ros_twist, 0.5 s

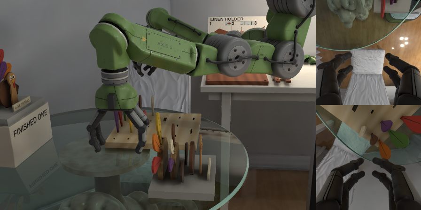R 598 -342 215, 31 -28 -91, 76 65 6, 19, tips 18 -18 147, 18 17 147, -18 17 146, -18 -17 146. L 500 498 255, 0 -1 -100, -100 0 0, 79, tips 18 48 147, 18 -47 147, -18 -47 147, -18 47 147. Base. Camera 267 1365 651, 15 -93 -32, -99 -15 -3

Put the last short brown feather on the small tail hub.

right_twist: {linear: {x: 0.020, y: 0.031, z: -0.050}, angular: {x: 0.03, y: 0.07, z: -0.70}}
right_gripper: {position: 0.019}
right_thumb: {thumb_x: 0.000, thumb_y: 0.000, thumb_z: 0.000}
right_index: {index_x: 0.000, index_y: 0.000, index_z: 0.000}
right_middle: {middle_x: 0.000, middle_y: 0.000, middle_z: 0.000}
right_ring: {ring_x: 0.000, ring_y: 0.000, ring_z: 0.000}
left_twist: {linear: {x: 0.004, y: 0.006, z: 0.005}, angular: {x: 0.01, y: 0.00, z: 0.00}}
left_gripper: {position: 0.080}
left_thumb: {thumb_x: 0.000, thumb_y: 0.000, thumb_z: 0.000}
left_index: {index_x: 0.000, index_y: 0.000, index_z: 0.000}
left_middle: {middle_x: 0.000, middle_y: 0.000, middle_z: 0.000}
left_ring: {ring_x: 0.000, ring_y: 0.000, ring_z: 0.000}
cmd_vel: {linear: {x: 0.000, y: 0.000}, angular: {z: 0.000}}
